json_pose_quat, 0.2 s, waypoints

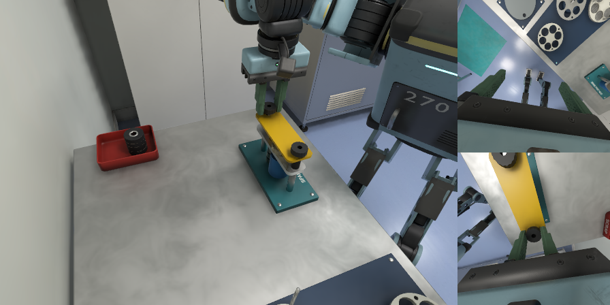R 406 -296 136, 0 0 -100, 82 -57 0, 28. L 482 130 217, 0 0 -100, 0 -100 0, 110. Base. Camera 837 -53 491, -55 -44 -71, -63 77 1
{"right": {"position": [0.406, -0.296, 0.136], "rotation": [0.000, -0.886, -0.464, 0.001], "gripper": 0.028}, "left": {"position": [0.482, 0.130, 0.217], "rotation": [0.000, -1.000, 0.000, -0.001], "gripper": 0.110}, "base": [0.000, 0.000, 0.000]}

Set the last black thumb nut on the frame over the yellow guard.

{"right": {"position": [0.407, -0.296, 0.134], "rotation": [-0.001, -0.975, -0.223, -0.001], "gripper": 0.000}, "left": {"position": [0.483, 0.130, 0.216]}, "base": [0.000, 0.000, 0.001]}
